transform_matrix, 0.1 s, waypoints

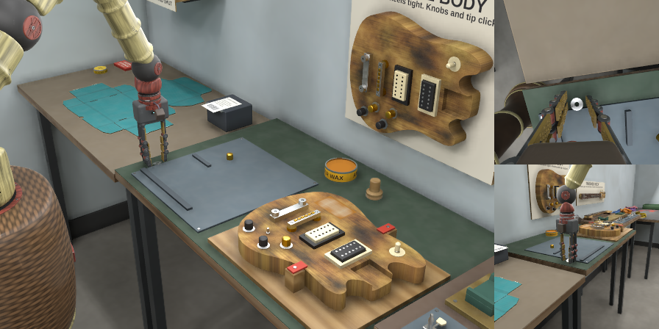R 530 367 843, 0 0 -100, 100 5 0, 40. Base. Camera 60 -1233 1695, 38 79 -47, 90 -44 -2
matrix: -0.047 0.999 -0.004 0.530 0.999 0.047 -0.004 0.367 -0.004 -0.004 -1.000 0.843; gripper: 0.040
base: 0.000 0.000 0.000

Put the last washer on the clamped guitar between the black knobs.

matrix: -0.047 0.999 -0.004 0.530 0.999 0.047 -0.004 0.367 -0.003 -0.004 -1.000 0.839
